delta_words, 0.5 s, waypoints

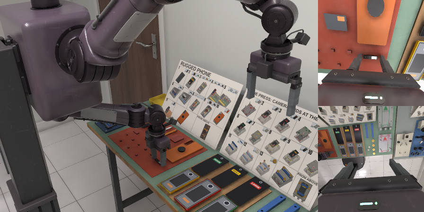R 254 386 722, 0 100 0, 57 0 -82, 110. L -48 814 1073, -1 100 0, 57 0 -82, 54. Base. Camera 838, -3 47 88, 100 6 0

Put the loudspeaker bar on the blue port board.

R right 0 tipaway 0 L up 4 tipaway 0 close 20 B500500500
